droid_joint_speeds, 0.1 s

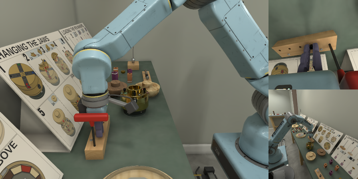R joints 14 35 30 97 -37 63 7, 578 53 45, 0 0 -100, 1 100 0, 8. Torso joints 434. Camera 493 474 350, -2 -92 -40, -100 3 -1

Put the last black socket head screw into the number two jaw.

[0.03, -0.10, 0.00, -0.04, 0.03, 0.15, -0.04, 1.00, 0.000]
